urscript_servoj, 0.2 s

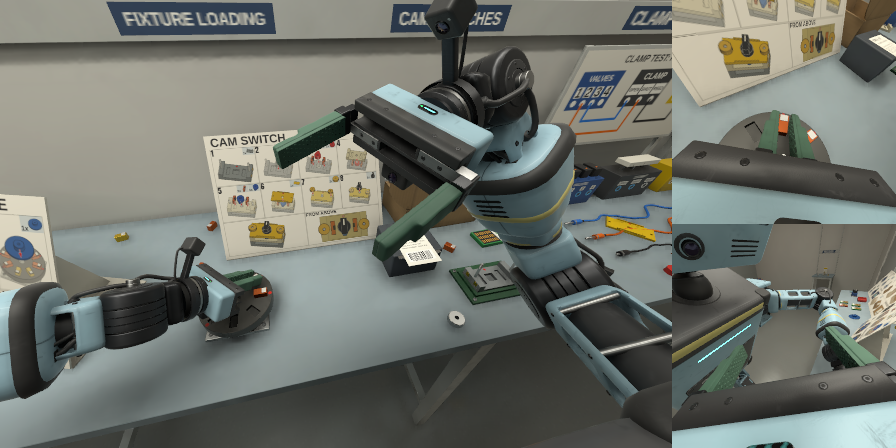R joints 86 26 -26 113 -50 78 -40, 350 -49 376, -45 87 -18, 86 48 19, 110. L joints 111 47 -108 117 25 -28 -116, 547 86 57, 59 -60 -54, -71 -70 0, 15. Torso joints 422. Base. Head -12 40. Camera 189 -18 480, 75 -16 -64, -21 -98 0
servoj([1.4981, 0.4612, -0.4539, 1.9752, -0.8707, 1.3592, -0.6905]) # right
rq_move(0) # right
servoj([1.9396, 0.8264, -1.8904, 2.0360, 0.4407, -0.4917, -2.0296]) # left
rq_move(221) # left
set_torso([0.422])
set_base([0.000, 0.000, 0.0000])
set_head([-0.2101, 0.6964])

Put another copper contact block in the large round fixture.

rq_move(190) # left
set_base([0.000, 0.000, -0.0002])
set_head([-0.2086, 0.6969])
